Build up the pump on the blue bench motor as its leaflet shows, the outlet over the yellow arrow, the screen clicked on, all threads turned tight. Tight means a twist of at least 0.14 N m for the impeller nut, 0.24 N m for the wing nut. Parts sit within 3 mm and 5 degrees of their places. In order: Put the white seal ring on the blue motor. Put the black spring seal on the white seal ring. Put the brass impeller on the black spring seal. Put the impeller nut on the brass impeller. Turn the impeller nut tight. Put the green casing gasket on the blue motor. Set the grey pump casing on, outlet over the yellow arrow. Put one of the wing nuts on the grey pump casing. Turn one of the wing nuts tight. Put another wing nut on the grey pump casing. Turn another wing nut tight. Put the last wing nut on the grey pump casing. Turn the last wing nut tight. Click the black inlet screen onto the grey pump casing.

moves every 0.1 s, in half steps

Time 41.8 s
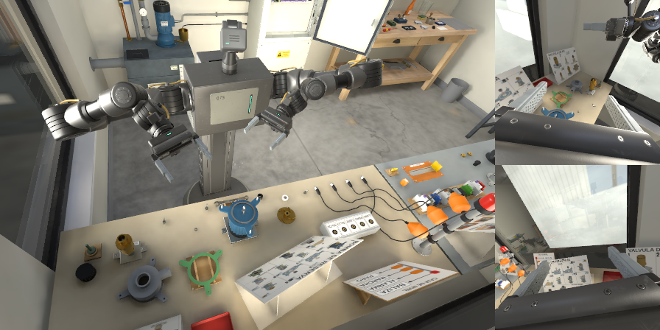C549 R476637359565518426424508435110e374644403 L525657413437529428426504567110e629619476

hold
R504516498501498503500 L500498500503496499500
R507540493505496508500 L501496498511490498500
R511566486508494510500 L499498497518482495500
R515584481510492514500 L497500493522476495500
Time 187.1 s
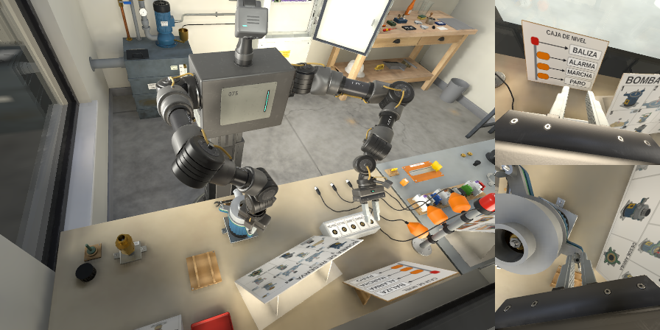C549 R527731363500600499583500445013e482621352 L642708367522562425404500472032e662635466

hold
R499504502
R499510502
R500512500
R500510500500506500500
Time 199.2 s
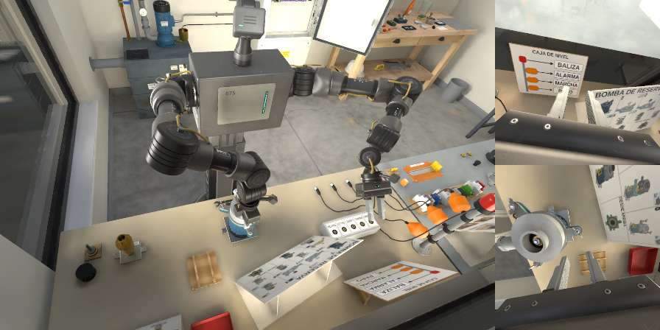C549 R517714361500600499537500407032e465613355 L632689356516561422402500480032e661625456

B500500454
B500500448
L498498499 B500500443
R497500501 B500500437
B500500432
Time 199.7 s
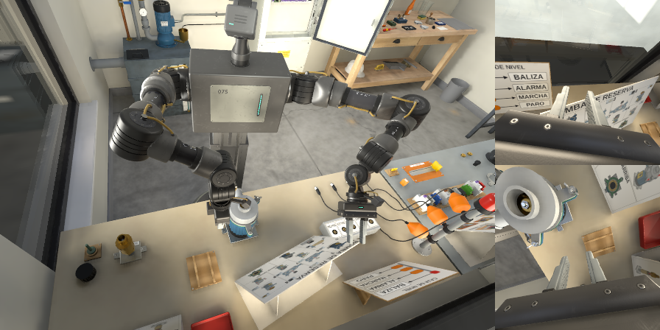C549 R493714361500600499518500402032e440613365 L604689333500561421400500500032e653625425

L496500500 B500500429
B500500426
B500500421
B500500419
B500500417
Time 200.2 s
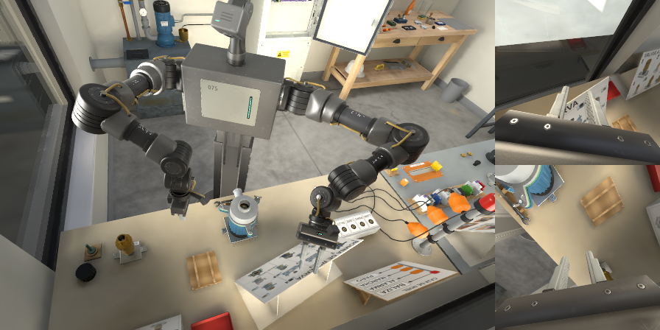C549 R460714368500600500490500401032e411613387 L559690310478561424404500528032e631625385

B500500415
B500500414
B500500414
B500500413
L499498502 B500500416
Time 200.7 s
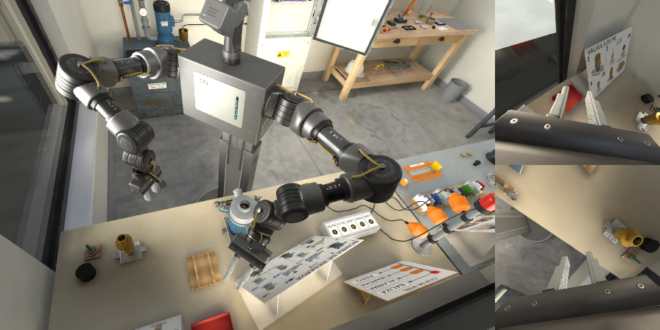C549 R427714387500600500459500409032e386613420 L503690301456561435417500556032e595625349

B500500415
B500500419
B500500421
B500500424
B500500427
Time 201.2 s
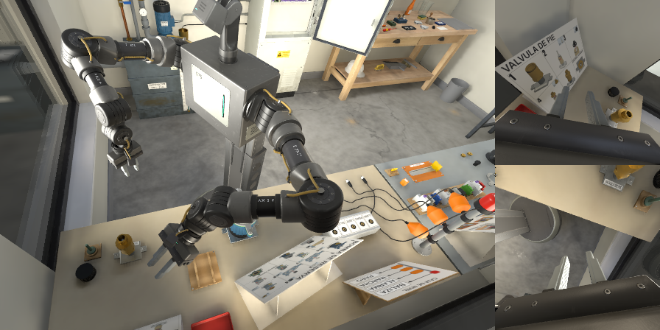C549 R403714414500600500433500425032e374613458 L449689309438561451438500579032e551625328

B500500431
L503500499 B500500435
B500500440
B500500446
B500500451
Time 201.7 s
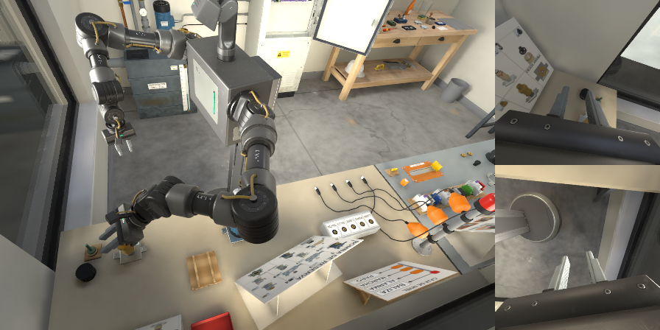C549 R390714439500600500418500443032e372613489 L411689327428561467458500591032e514625321

B500500458
L503498499 B500500464
B500500471
L503500499 B500500477
L503500499 B500500483
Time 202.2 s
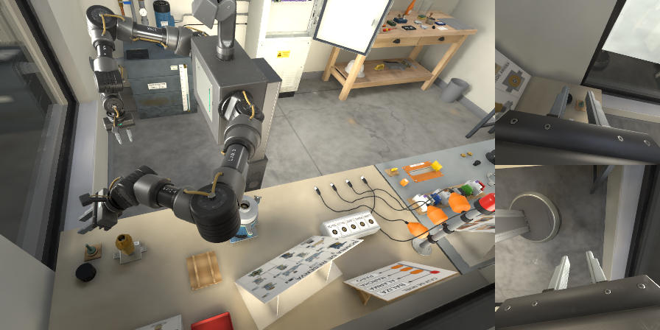C549 R386714454500600500411500454032e374613506 L392689340425561476470500595032e494625320

R502500497 L504500498 B500500491
hold
hold
hold
hold
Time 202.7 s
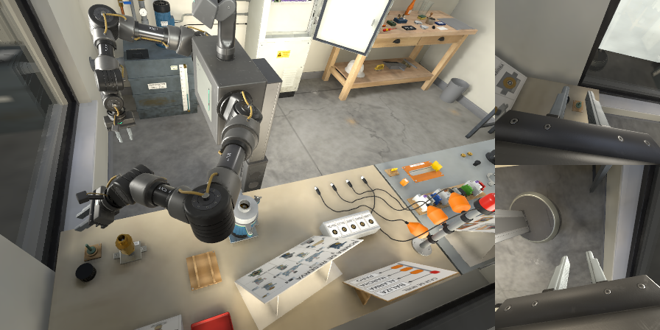C549 R386714455499600500411500455032e375613507 L391689341424561478472500596032e492626320

hold
L486520491500504500500
L471540479500508500515
L451554465499512502500
L436556455501514503527
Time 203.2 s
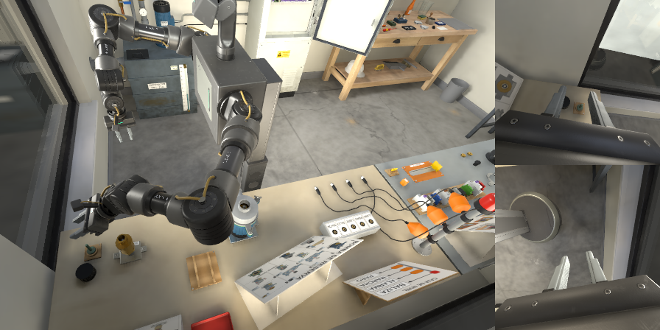C549 R386714456499600500411499455032e375613507 L385696337423561481476500597047e491630320

L428558450501514503500
L425556450501516503515e448532512
L426554453499516502500e442530518
L430556453499514502513e437538522
L436566455499514502500e436552526
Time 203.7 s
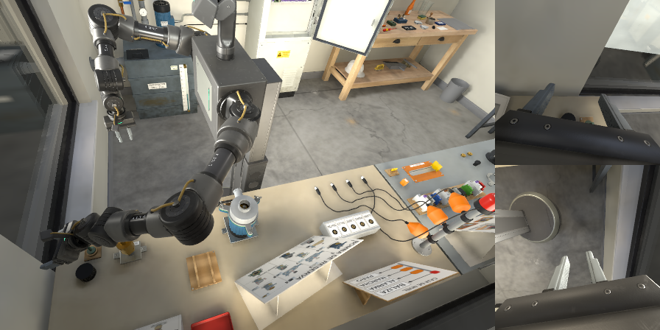C549 R386714456499600500411499455032e375613507 L366711324420560492489500599088e477639324

L447576460501514503500e441562529
L474586477500514504500e455564526
L505596496498514503500
L533590516499516502500
L553582531501516503500
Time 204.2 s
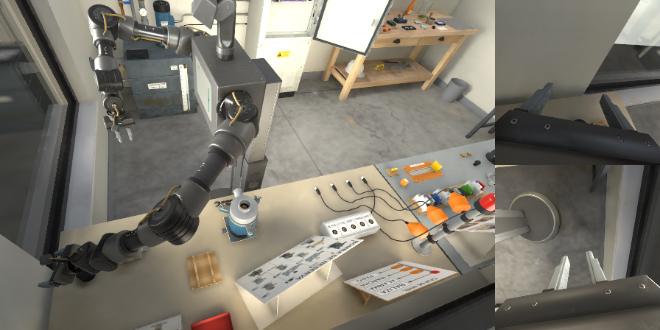C549 R386714455499600500411500455032e375613507 L362734320419559503503500600088e468655330

L565578536501514503500
L565574536499514502500
L545562526499512502500
L525550516499508502500
L507528507500504500500
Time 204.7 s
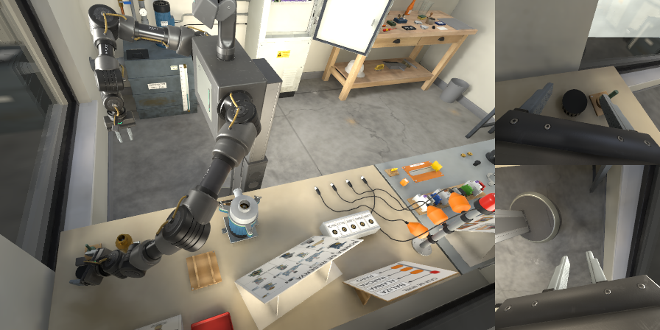C549 R386714455499600500411499455032e375613507 L375751328419557511514500599088e475666330

L501510503
hold
hold
L493522500502500501490
L483544501502500501487
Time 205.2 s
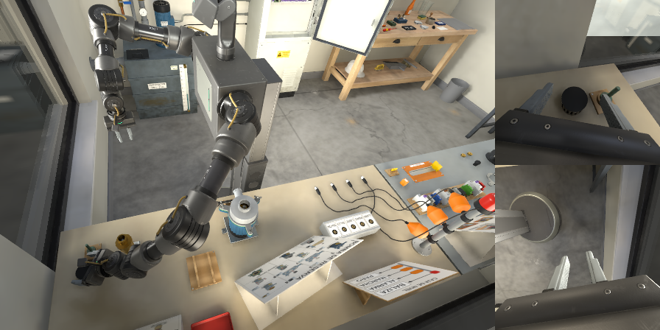C549 R386714456499600500411499455032e375613507 L375754328419557512515500599088e474668331

L482554503
L485542502
L494532501
L500520500
L502510501
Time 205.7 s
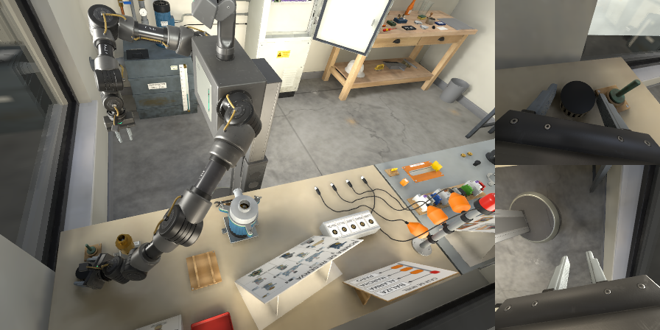C549 R386714456499600500411500455032e375613507 L372764328419557512515499599075e469679338

hold
hold
L500500500500500500460
L500500500500500500460
L502500501500500500460
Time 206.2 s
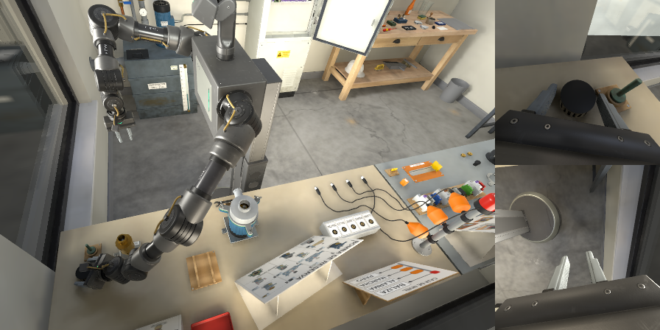C549 R386714456499600500411500455032e375613507 L372765328419557512515500599070e469679339

L502500501500500500460
L501500498500500500460
L500500500500500500490
L500500500500500500490
L500500500500500500490
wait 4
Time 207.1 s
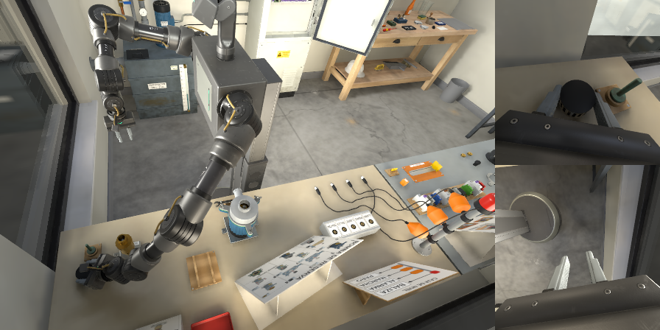C549 R386714456499600500411500455032e375613507 L372765328419557512515499599057e469679339

L500468500
L500434500
L500404500
L501392503e522410455
L502384501e526406459
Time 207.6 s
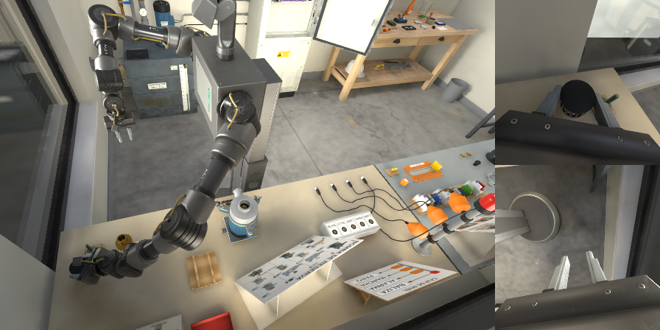C549 R386714455499600500411500455032e375613507 L372748328419557512514500599057e473664330

L500384500e526412467
L500386500500502500500
L500386500
L500388500
L499384502
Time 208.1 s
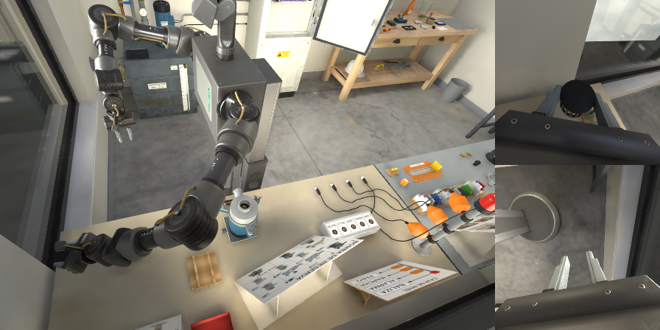C549 R386714455500600500411500455032e375613507 L372718328419557512515500599057e482644323

L499384502
L500392500
L500432500
hold
hold
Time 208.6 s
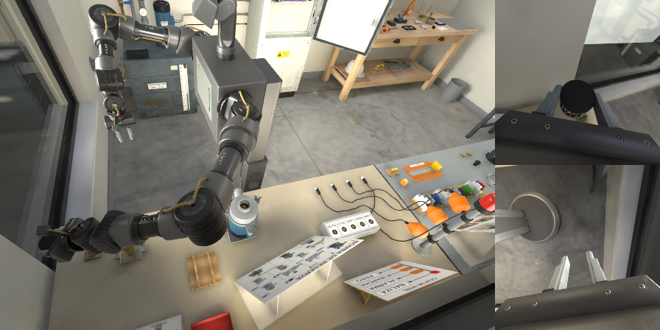C549 R386714456499600500411499455032e375613507 L372697328419557513515500599057e487633321

L498500499
hold
B496500506
B488500517
B479499531
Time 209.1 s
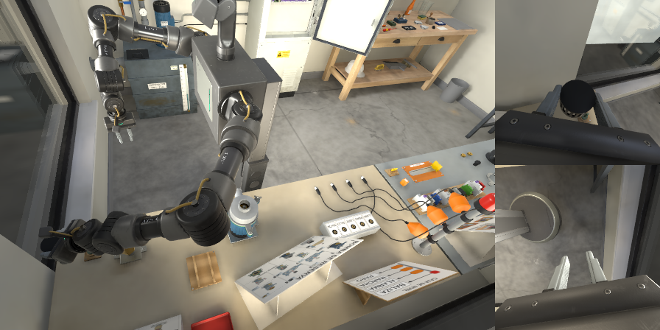C549 R387714454500600500411500454032e376613505 L376698326419557511513500599057e492633322

R510496499 L511496498 B472499543
R511494498 B465498553
R508496498 L510496499 B459498561
Le497492501 B454497569
L502496504 B451497574
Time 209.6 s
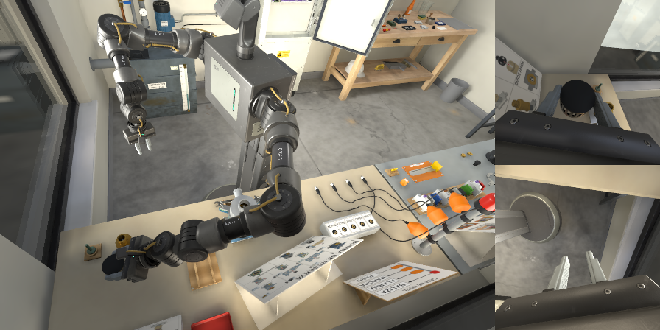C549 R413714439500600500423500436032e391613488 L428698312418557494493500600057e542632332

B449496577
L504498505500498500500 B449496577
R502498501 B449496576
B451497571
B455497565
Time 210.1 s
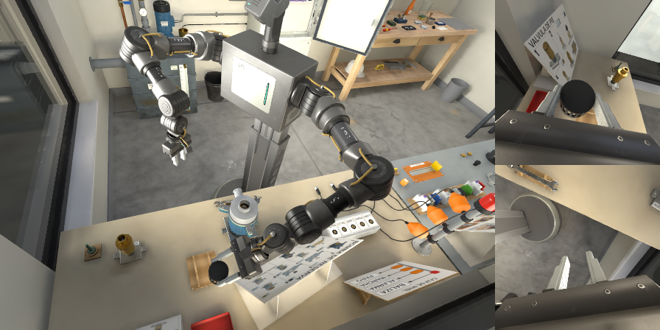C549 R453714429499600500444500417032e417613469 L503697311423557471464499593057e606632362

B461497558
R494502501 L493500500 B468498549
B474498537
L492504495 B482499526
R494502498 L492502497 B490499514
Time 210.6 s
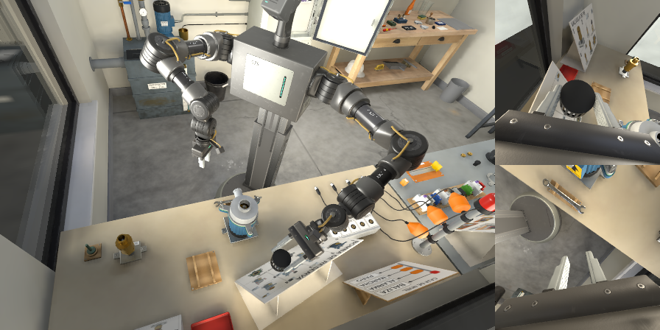C549 R476713429499600500459499409032e435613462 L546697322429557458449500586057e639632388

R493502500 L489502498
hold
hold
L500500500500502500500
hold
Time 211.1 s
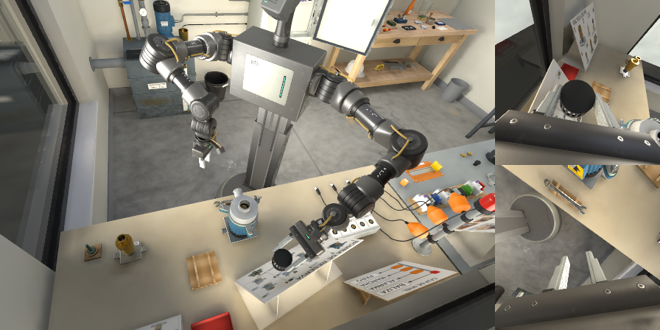C549 R476714429500600500459500409032e435613462 L546697322430557458449500586057e639632389

hold
hold
hold
hold
hold
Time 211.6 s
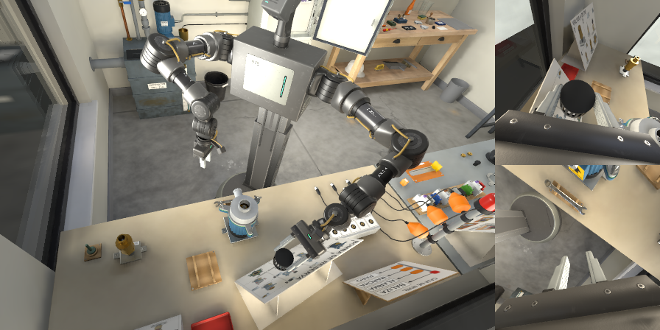C549 R476714429500600500459500409032e435613462 L547697322429557458449500586057e640632389

L490504527
L476510553
L463514578500498500500
L456514593
L453512600500498500500
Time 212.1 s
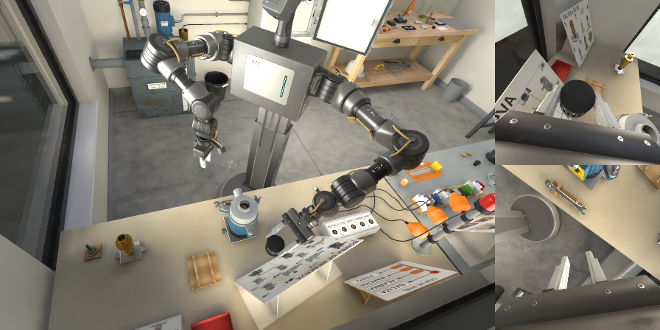C549 R477714429500600500459500409032e435613462 L540700336430557457448500585057e641633390

L453510600e485500493
L453508600
L450506601500498500500
L451508599
L451512599
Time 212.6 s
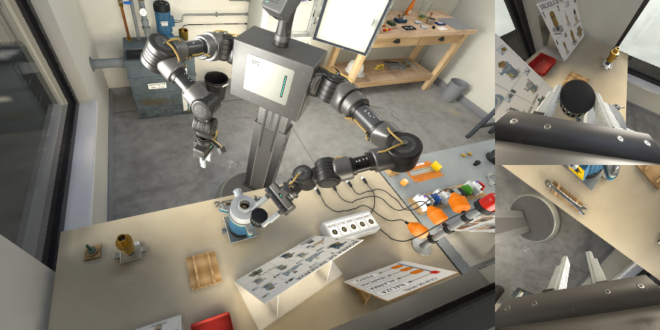C549 R477714429499600500459500409032e435613462 L528702363431557456446500584057e634634387

L454522599502500501500e441516477
L458532592502498501500e436528478
L468538570
L479538544
L490522520
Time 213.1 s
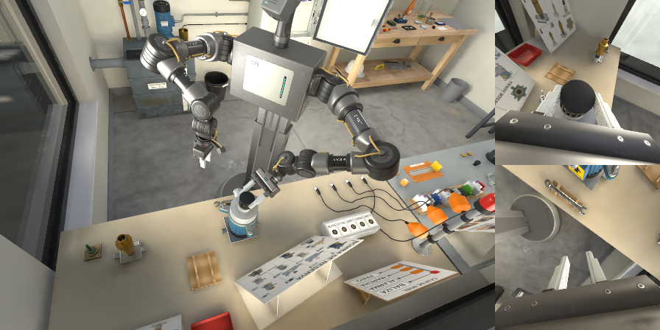C549 R476714429500600500459500409032e435613462 L518710383431557456445499584057e621643383

hold
hold
hold
L493510500507500488500
L489518495514500478500
